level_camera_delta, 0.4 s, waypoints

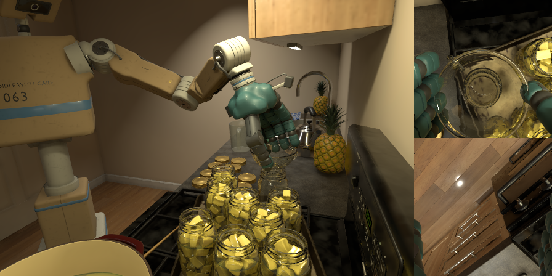R -600 254 252, 0 100 0, 92 0 38, 156, tips 0 -96 181, 43 93 184, 14 93 184, -14 93 184, -43 93 184. L 156 225 622, 35 92 -17, -48 2 -88, 102, tips 0 64 180, 43 -64 183, 14 -64 183, -14 -63 183, -43 -63 183. Camera 447, -2 28 96, 100 6 0

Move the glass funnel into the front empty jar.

R500500500 L499511500500500500485t500491500i500506500m500505500r500504500l500506500
